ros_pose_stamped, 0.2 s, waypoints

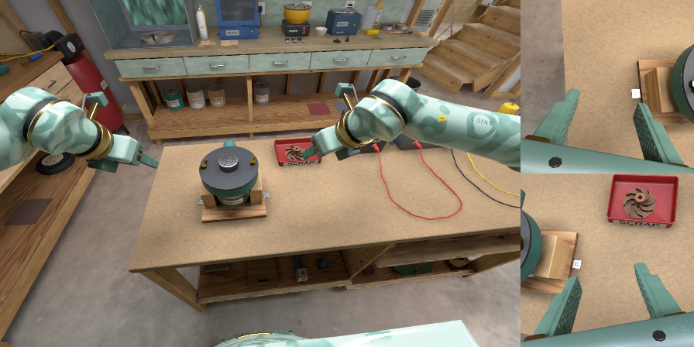R 492 -191 1070, 51 19 -84, 34 -94 -1, 58. L 504 246 1067, 47 -11 -87, -27 -96 -2, 60. Base. Head -6 49. Camera 128 -8 1420, 65 -7 -75, -10 -99 0
right_pose: {position: {x: 0.4925, y: -0.1913, z: 1.0705}, orientation: {x: -0.944, y: -0.166, z: -0.279, w: 0.052}}
right_gripper: {position: 0.0583}
left_pose: {position: {x: 0.5037, y: 0.2463, z: 1.0668}, orientation: {x: 0.958, y: -0.136, z: 0.251, w: 0.023}}
left_gripper: {position: 0.0600}
base: {forward: 0.0000, left: 0.0000, turn_left: 0.000}
head: {pan: -0.104, tilt: 0.852}

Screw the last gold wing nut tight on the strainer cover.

right_pose: {position: {x: 0.4925, y: -0.1916, z: 1.0704}, orientation: {x: -0.944, y: -0.166, z: -0.279, w: 0.052}}
left_pose: {position: {x: 0.5014, y: 0.2637, z: 1.0680}, orientation: {x: 0.954, y: -0.117, z: 0.276, w: 0.026}}
base: {forward: 0.0001, left: 0.0000, turn_left: 0.000}
